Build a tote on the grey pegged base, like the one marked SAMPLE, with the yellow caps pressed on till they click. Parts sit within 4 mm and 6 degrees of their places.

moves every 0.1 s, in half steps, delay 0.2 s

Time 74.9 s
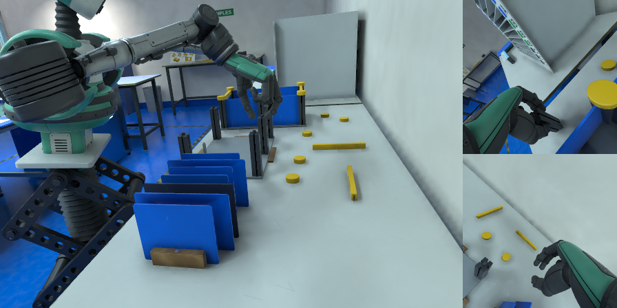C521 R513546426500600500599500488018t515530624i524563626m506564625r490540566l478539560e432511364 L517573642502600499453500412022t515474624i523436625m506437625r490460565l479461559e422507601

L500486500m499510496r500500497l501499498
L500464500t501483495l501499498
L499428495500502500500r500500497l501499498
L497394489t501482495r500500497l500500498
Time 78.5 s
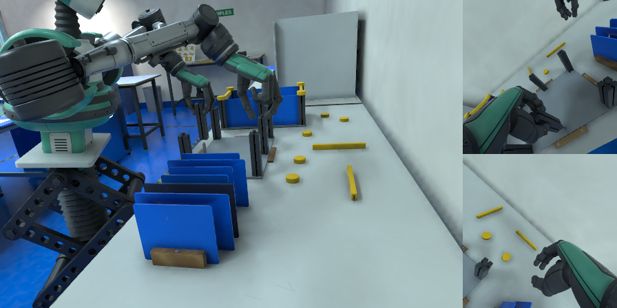C521 R513546426500600500599500488018t515530624i524563626m506564625r490540566l478539560e432511364 L473557502502600499403502523021t515473624i523436625m506437626r490457556l478458551e430487589

L497508498500506500500
L495516497500508500500
L495520497500508500500
L497526498
L498528499
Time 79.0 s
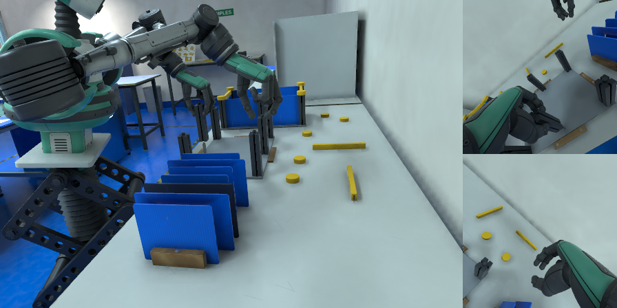C521 R513546426500600500599500488018t515530624i524563626m506564625r490540566l478539560e432511364 L472559502502600499404502527021t515473624i523436625m506437626r490457556l478458551e431489590

L500536500
L500538500
L500536500e512512491
L500526500e509506493
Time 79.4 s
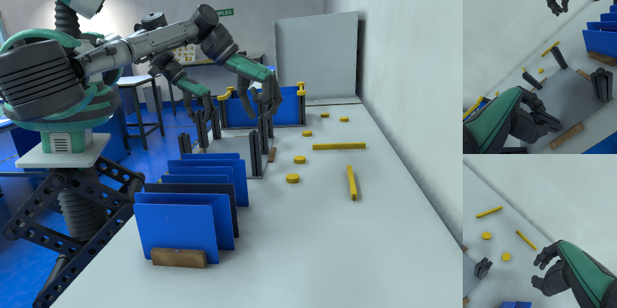C521 R513546426500600500599500488018t515530624i524563626m506564625r490540566l478539560e432511364 L472566502501600499404502529021t515473624i523436625m506437626r490457556l478458551e433492589

L500514500e506506494
hold
hold
hold
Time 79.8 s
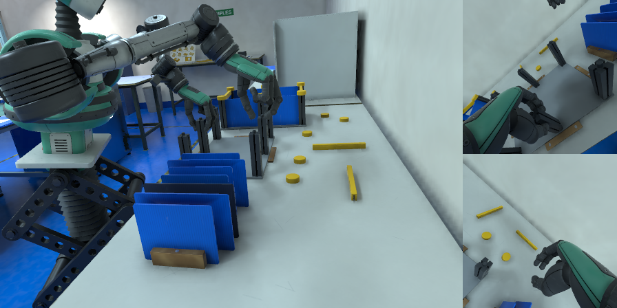C521 R513546426500600500599500488018t515530624i524563626m506564625r490540566l478539560e432511364 L472570502501600499404502528021t515473624i523436625m506437625r490457556l478458551e434493588

L500500500t500487497i499505499m500508497
L500498500t500496499i500502499m500503499
Lt500501500i500499500m500499500
L500496500t500501500
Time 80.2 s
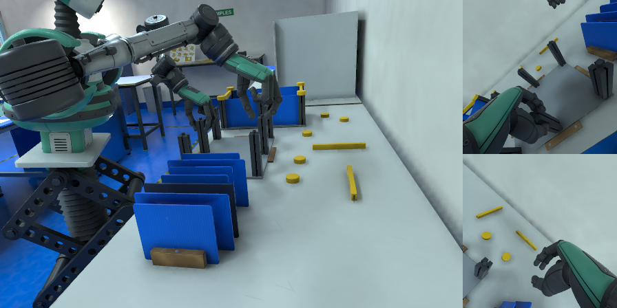C521 R513546426500600500599500488018t515530624i524563626m506564625r490540566l478539560e432511364 L472570502501600499404502528021t515473624i523436626m506437626r490457556l478458551e434493589

Lt500501500i500498500m500498500
Lt500502500i500497500m500498500
Lt500505500i500494500m500493500r500501501l500501501
Li500494500m500492500r500501502
